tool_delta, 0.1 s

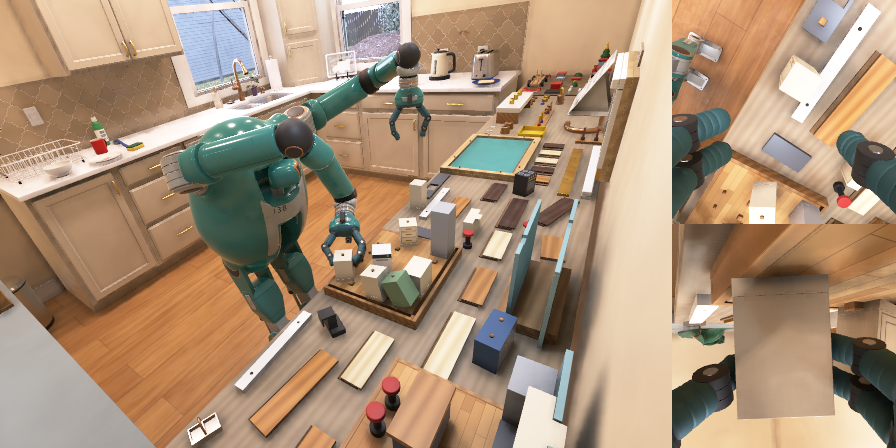R -54 561 755, -8 37 -92, 100 0 -9, 43, tips 0 -30 145, 12 30 147, -12 30 146. L 198 361 1142, -1 100 -1, 99 0 -11, 66, tips 0 42 145, 12 -41 146, -12 -41 146. Base. Camera 639, -7 51 86, 99 13 0

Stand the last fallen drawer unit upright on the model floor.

R500500500500500500489t500502500i500498500m500498500 L500500499500500500501t500499500i500500500m500500500
